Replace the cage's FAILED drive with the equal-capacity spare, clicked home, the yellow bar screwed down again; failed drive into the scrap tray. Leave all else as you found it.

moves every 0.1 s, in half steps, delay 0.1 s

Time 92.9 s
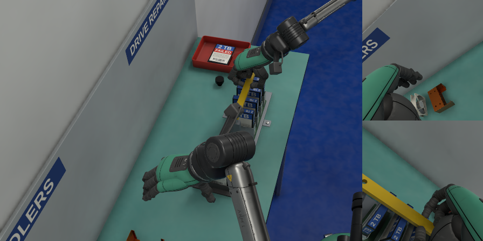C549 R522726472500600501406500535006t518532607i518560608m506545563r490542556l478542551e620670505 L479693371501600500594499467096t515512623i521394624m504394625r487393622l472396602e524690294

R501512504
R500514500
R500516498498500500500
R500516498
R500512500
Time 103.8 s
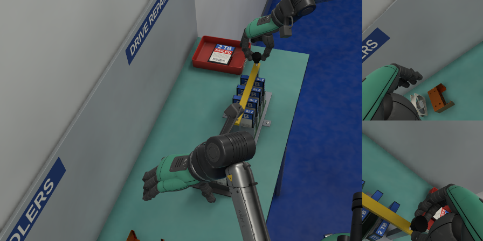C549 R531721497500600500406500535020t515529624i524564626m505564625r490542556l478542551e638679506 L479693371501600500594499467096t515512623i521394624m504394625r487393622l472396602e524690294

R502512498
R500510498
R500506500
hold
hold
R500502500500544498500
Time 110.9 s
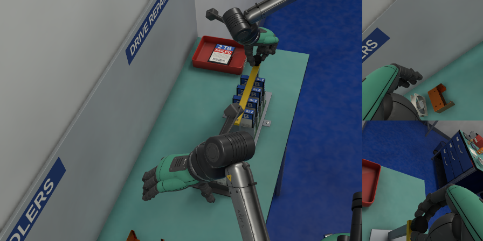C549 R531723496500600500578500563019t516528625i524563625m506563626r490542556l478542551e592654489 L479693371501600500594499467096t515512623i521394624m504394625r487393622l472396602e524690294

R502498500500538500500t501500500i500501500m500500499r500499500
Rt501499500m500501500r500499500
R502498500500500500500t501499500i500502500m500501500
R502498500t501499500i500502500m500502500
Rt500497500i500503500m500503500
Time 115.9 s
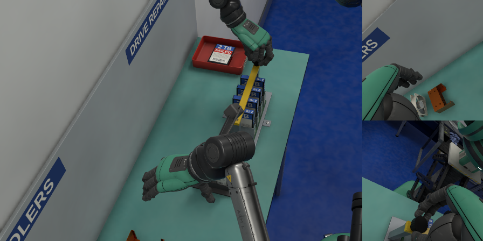C549 R531723496500600500573500431020t514529624i524564625m506564625r490541563l479539557e591665494 L479694371501600500594499467096t515512623i521394624m504394625r487393622l472396602e524690294

R502500500500616500500r500500497l500500498
R502500500500614500500r500500497l500500498
R502500500500614500500
R502500500502616502500t504518495r500501497l500501498e622522534
R502500500502616502500
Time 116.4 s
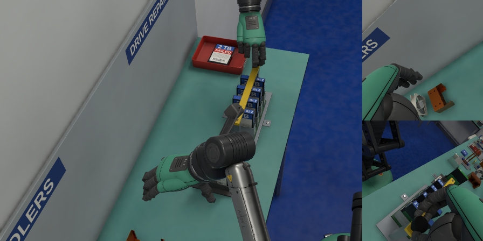C549 R531723496501600500488500401019t514529624i524563625m506564625r490540559l479539554e609665501 L479693371501600500594499467096t515512623i521394624m504394625r487393622l472396602e524690294

R504500501502612502500
R502502500502608500500i498491497r499501499l500501499
R502502498502602500500
R502502498502598500500
R500500498502596502500
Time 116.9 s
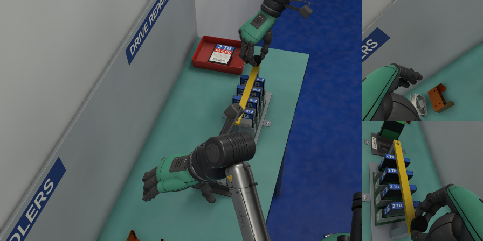C549 R532723497501600500407501464019t515530624i524564625m505564625r490542557l478541552e637675505 L479693371501600500594499467096t515512623i521394624m504394625r487393622l472396602e524690294

R500500498502594500500e518512499
R500500498502594500500
R500500498504598501500
R500500498504602499500
R500500500502608498500
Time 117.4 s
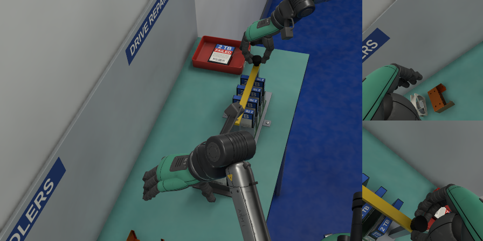C549 R532723497500600499408501539019t516530624i524564625m505564625r490542557l478541552e638671504 L479693371501600500594499467096t515512623i521394624m504394625r487393622l472396602e524689294

R500500500502612500500
R500500500502614500500
R500498502502614500500
R500498502502616500500e394484467
R500498502502616500500t500518494i498490497r500501499l500501499e405520484
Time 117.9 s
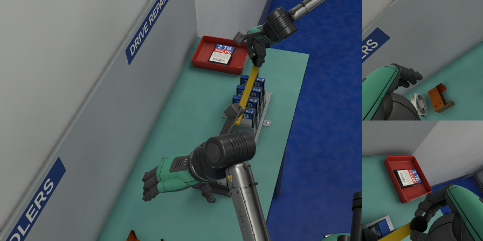C549 R531723496500600500494500600019t516529625i524564625m505563625r490542557l478541552e608648492 L479693371501600500594499467096t515512623i521394624m504394625r487393622l472396602e524689294

R502500502500614500500
R502500502500614500500
R502498502500616500500
R502498502500614500500t502517495i498492498m500493498
R502498502500586500500t501508498i499496499m500497499
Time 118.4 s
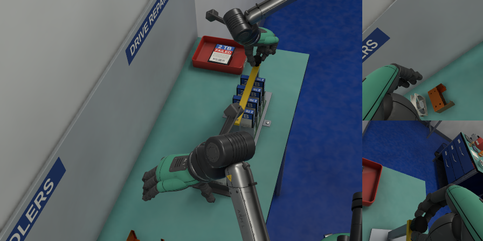C549 R531723496500600500577500564019t515529624i524563625m505563625r490543556l478542551e592652488 L479693371501600500594499467096t515512623i521394624m504394625r487393622l472396602e524690294

R502498500502540500500t500499500i501500500m500500499
R502498500502510500500i500501500m500501500
R502498500500500500500t500499500i500502500m500501500
Rt500499500i500502500m500502500
Rt500498500i500503500m500503500
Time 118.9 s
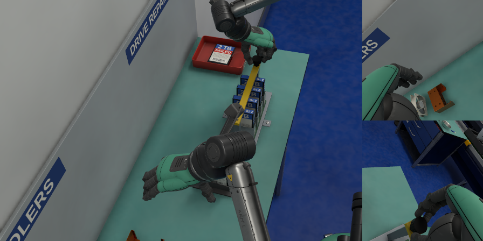C549 R531723496501600500595499531024t514526625i524565625m505565625r490543556l478542551e587655486 L479693371501600500594499467096t515512623i521394624m504394625r487393622l472396602e524690294

Rt501494500i500506500m500507500r500499502l500500502
Rt501495500r500498506l501498505
Rt500498500m501504500r500499505l501497506
Rl500499503
R500500500500472500500i500501500r500498503l500500502
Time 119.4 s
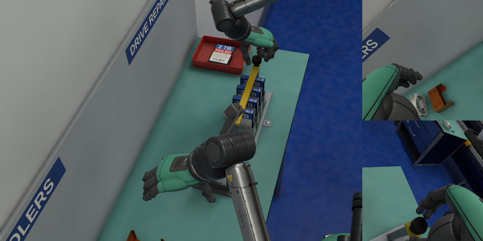C549 R531723496501600500595499531035t515521625i524572625m506572625r490541561l478540556e587655486 L479693371501600500594499467096t515512623i521394624m504394625r487393622l472396602e524690294

R500500500500428500500r500498504l500500502e532486512
R502500500498396502500
R502498500498386502500
R502498500500386500500r500501501l501500501
R500500498500386500500r500501501
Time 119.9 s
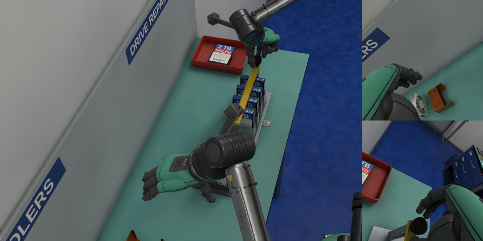C549 R532723497500600500539500592036t515521625i524572625m506572625r490539565l478540559e601651491 L479693371501600500594499467096t515512623i521394624m504394625r487393622l472396602e524690294

R500500498498386500500
R500500498498386500500l500499501
R502500500498388502500
R502500500498388502500e608588543
R500500500500388502500
